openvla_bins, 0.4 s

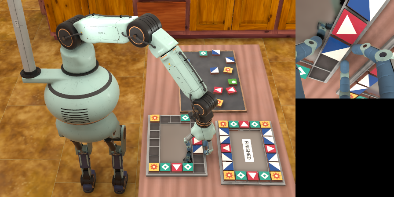R 223 201 1684, 6 72 69, 100 -3 -5, 50, tips 0 -53 147, 20 12 146, -20 12 146. Base. Camera 2104, -4 -72 -69

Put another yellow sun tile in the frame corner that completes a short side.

129 113 118 128 129 129 89 128 128 128 128 128 128 128 128 128 128 128 128
